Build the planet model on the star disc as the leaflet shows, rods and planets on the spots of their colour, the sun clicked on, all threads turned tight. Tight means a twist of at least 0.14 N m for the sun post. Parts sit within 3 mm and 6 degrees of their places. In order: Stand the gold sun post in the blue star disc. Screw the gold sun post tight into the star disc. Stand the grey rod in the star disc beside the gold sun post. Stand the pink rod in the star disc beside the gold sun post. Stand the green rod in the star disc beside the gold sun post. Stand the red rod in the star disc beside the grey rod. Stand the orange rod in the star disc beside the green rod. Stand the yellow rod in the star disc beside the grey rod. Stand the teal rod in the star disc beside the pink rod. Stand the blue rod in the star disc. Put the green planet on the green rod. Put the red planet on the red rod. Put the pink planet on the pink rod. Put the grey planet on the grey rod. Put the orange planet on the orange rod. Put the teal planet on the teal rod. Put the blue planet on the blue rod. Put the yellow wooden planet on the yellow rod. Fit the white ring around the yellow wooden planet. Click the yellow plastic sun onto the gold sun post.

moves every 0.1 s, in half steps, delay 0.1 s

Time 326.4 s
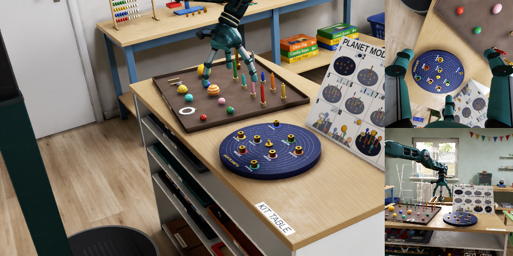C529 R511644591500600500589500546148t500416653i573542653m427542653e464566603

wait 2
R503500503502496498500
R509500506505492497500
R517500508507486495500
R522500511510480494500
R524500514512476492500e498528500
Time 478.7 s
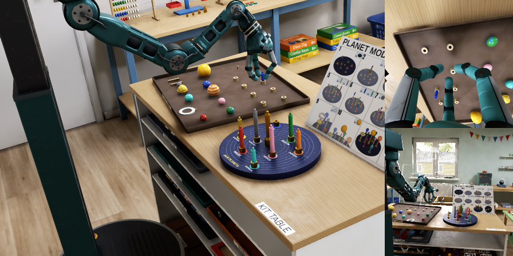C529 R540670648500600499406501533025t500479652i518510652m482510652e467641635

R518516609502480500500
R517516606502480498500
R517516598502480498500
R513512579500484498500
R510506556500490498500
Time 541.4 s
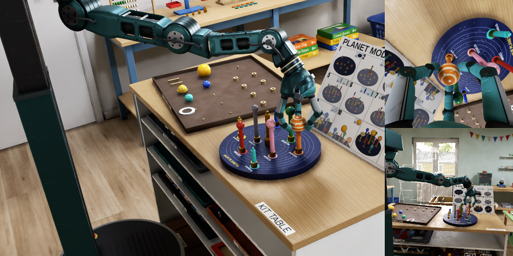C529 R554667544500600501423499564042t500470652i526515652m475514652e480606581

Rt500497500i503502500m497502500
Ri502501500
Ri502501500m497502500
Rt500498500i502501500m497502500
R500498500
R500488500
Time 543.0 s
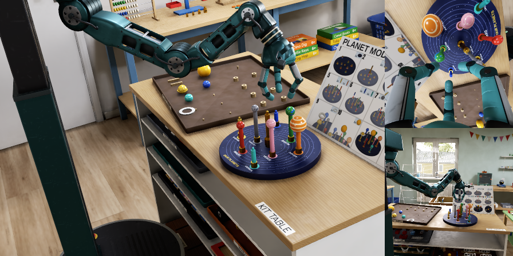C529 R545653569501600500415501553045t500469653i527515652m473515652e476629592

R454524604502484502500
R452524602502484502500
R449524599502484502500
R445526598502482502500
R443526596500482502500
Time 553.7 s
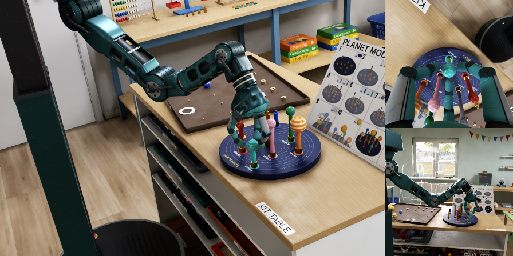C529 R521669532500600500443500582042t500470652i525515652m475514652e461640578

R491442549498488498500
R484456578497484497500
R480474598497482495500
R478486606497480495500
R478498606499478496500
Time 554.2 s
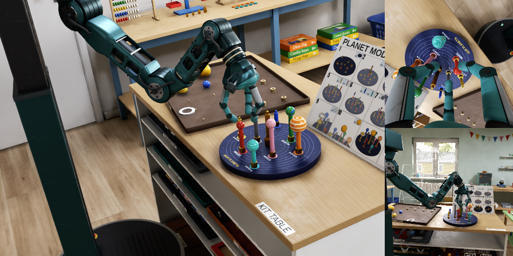C529 R518657549505600497433505574044t500469652i527515653m474515653e461644584

R478504606499478496500
R478506606498478498500
R479508608498478498500
R479508608501480496500
R479508608501480496500
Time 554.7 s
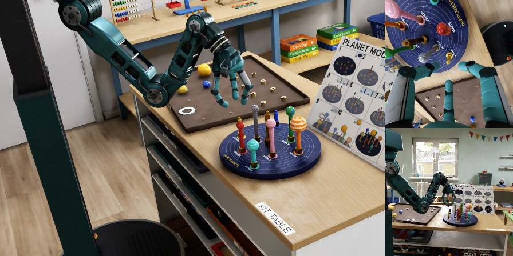C529 R512658577509599496420510559044t500469652i527515653m474515653e455654599

R480508606500478498500
R478510606502478500500
R478508604502478500500
R480508604502478498500
R480508606502480500500
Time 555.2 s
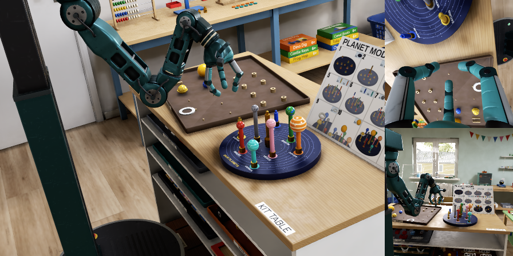C529 R507660606512599499410511542044t500469652i527515653m474515653e449660613

R480508606502480500500
R480508606502478502500
R480508606502478502500
R478506604503478505500
R478508604503478505500
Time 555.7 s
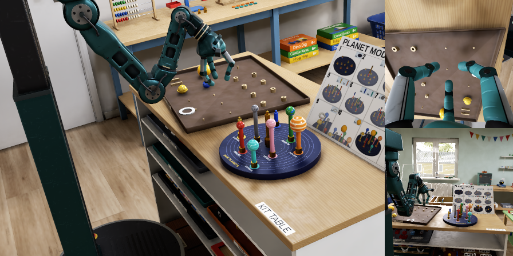C529 R501662634511599501403510524044t500469652i527515653m474515653e444662625

R480508604501478504500
R482508607499480504500
R480508606499480504500
R480510606499478506500
R480516604499478506500
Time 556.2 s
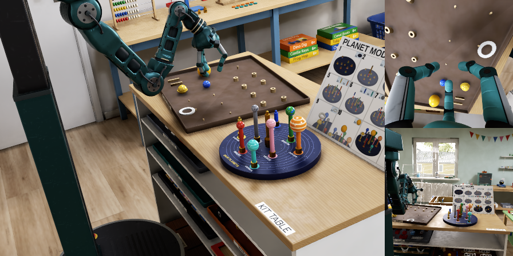C529 R496664662506600502400506505044t500469652i527515653m474515653e441661638

R481522602499480506500
R482532598499480506500
R483540591499482504500
R487548567499486504500
R493548541500490502500
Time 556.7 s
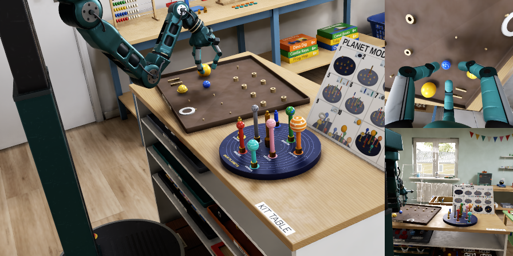C529 R491673688501600500401501487044t500469652i527515653m474515653e438658649

R496538518
R499526506502498500500
R500512500
R500504500
hold
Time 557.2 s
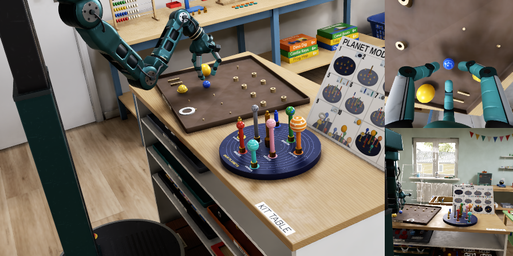C529 R490680691500600500401500483044t500469652i527515653m474515653e436659648

hold
hold
R500522498
R500544498498498500500
R500552500
R500542502
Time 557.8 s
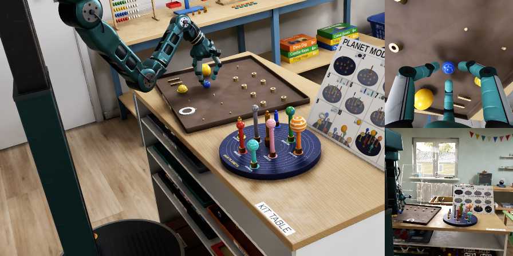C529 R490686691500600499402500482044t500469652i527515653m474515653e434660647

R500526500
hold
hold
Rt500502500i497498500m503499500
Rt500508500i492495500m507496500
Rt500511500i489494500m510494500
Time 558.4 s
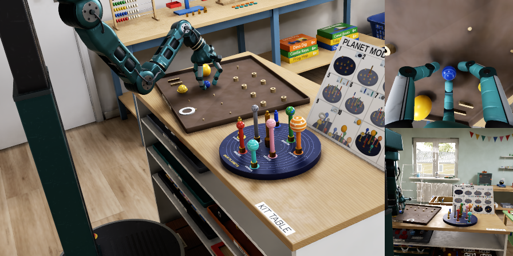C529 R490690691500600499402500482042t500470652i525515653m475514653e432662645

Rt500503500i498499499m502499499
Rt500504499i493496497m507496498
Rt500506497i490494495m510494495
Rt500508497i488493495m512493495
R500494500
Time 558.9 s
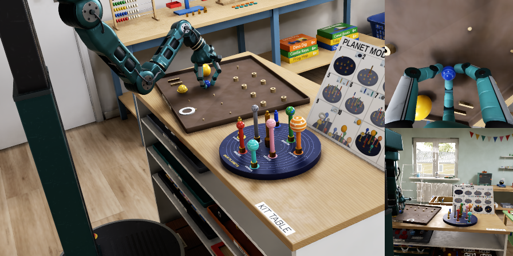C529 R490690691500600499402500482026t500478652i518510652m482511652e432662645

R500486500m510494495
R500480500
R501476496500502500500
R508466483500504500500
R518458467500508500500
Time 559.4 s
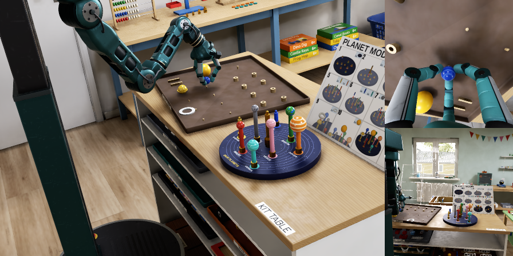C529 R490686691500600500401500483025t500478652i517510652m482511652e433661646

R532460442500514500500
R543468420500520500500
R550476409500522500500
R550482407500522500500
R550484407498522500500
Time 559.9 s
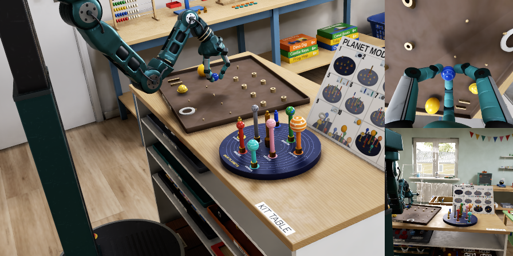C529 R500677672500600500400500499025t500478652i517510652m482510652e440660642

R550486407498522500500
R550488405500522500500
R550488405500522500500
R550486405498522500500i491494496m510493495
R550486407498522500500i491494496m509493495
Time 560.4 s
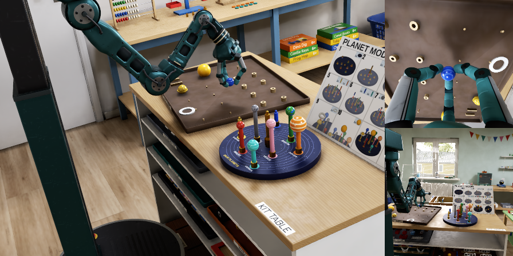C529 R514673647500600500402500519025t500478652i517510652m482510652e448658633

R550488407498522500500i491494496m509493495
R550488407500522500500i491494496m509493496
R549486404500522500500i491494496m509493496
R549486404498522500500i491494496m509493496
R550486405498522498500i491494496m509493495
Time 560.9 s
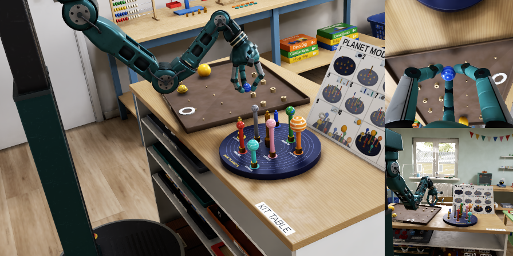C529 R527670622499600500408499538026t500478652i517510652m482511652e458653623

R550486407498522498500i491494496m509493495
R550486407500522500500i491494496m509493495
R550488409500522500500i491494495m509493495
R543488418498520498500i491494495m509493495
R536490432498516498500i491494496m509493496
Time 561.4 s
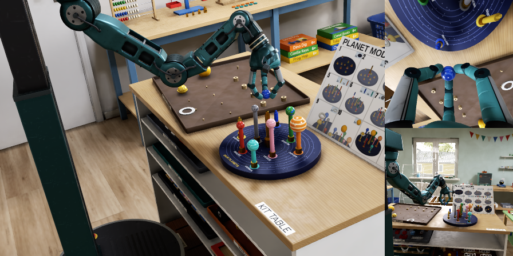C529 R540667598499600500417499556025t500478652i517510652m482510652e468644611

R525492454498510498500i492494496m509492496
R514496473498506500500i492494496m509492496
R507498487i492494496m509492495
Ri492494496m509492495
R500500500500500498500i492494496m509492495
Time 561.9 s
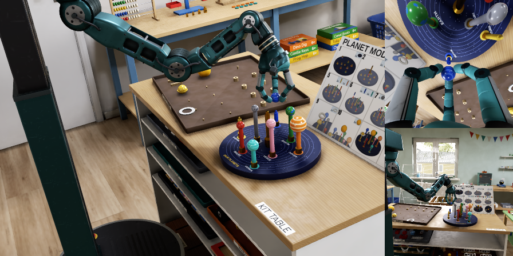C529 R545665588499600499421500562025t500478652i517510652m482510652e473637606

Ri492494496m509492495
Ri492494496m509492495
Ri492493496m509492495
Ri492493496m509492495
Ri492493496m509492495
Ri492493496m509492495
Ri492493496m509492495
Ri492493496m509492495
R498512500i492493496m509492495
R498524502i492493496m509491495
